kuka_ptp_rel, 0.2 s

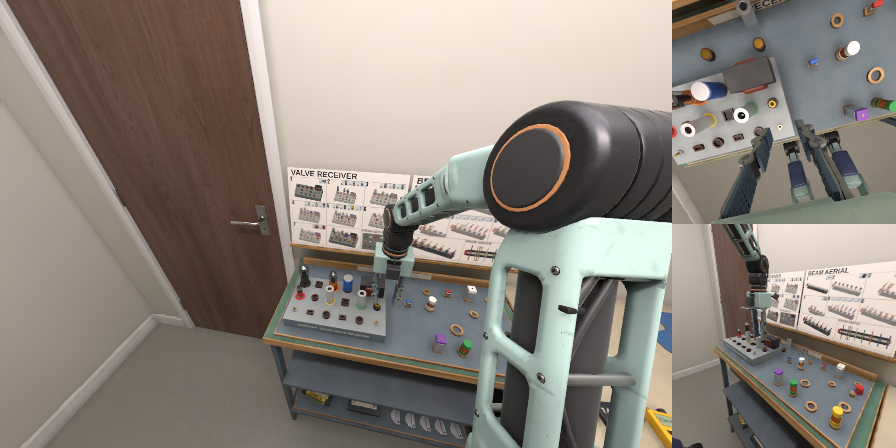R joints 2 22 15 111 -7 48 17, 468 87 162, 0 1 -100, -1 -100 -1, 42. Torso joints 377. Base. Camera 8 151 713, 82 15 -55, 18 -98 0

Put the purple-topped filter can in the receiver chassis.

PTP_REL {A1 5.41, A2 -2.08, A3 -1.09, A4 3.48, A5 0.97, A6 -1.57, A7 -6.78}
